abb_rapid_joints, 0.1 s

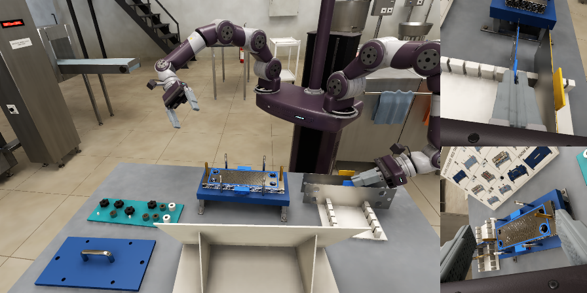R joints 11 34 26 60 -118 -72 -61, 595 -100 298, 21 81 -54, 46 -57 -68, 93. L joints 75 38 34 95 -129 -68 -168, 283 385 119, 57 -66 -49, -76 -65 1, 3. Torso joints 741. Base. Camera 1003 587 651, -54 -66 -52, -76 65 -4
T_ROB_R: MoveAbsJ [11.0,33.9,26.3,60.0,-117.6,-71.5,-60.7], vmax, fine, tool0;
T_ROB_R: g_MoveTo 93.5;
T_ROB_L: MoveAbsJ [74.5,38.0,33.9,94.9,-129.0,-68.4,-167.8], vmax, fine, tool0;
T_ROB_L: g_MoveTo 2.7;
Set_torso [741.3];
Set_base [0.0,0.0,0.0];

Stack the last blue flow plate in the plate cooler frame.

T_ROB_R: MoveAbsJ [11.0,33.9,26.3,60.0,-117.6,-71.5,-60.8], vmax, fine, tool0;
T_ROB_R: g_MoveTo 94.0;
T_ROB_L: MoveAbsJ [74.5,35.8,33.4,96.3,-129.4,-69.2,-166.6], vmax, fine, tool0;
T_ROB_L: g_MoveTo 0.4;
Set_base [0.0,0.1,0.0];
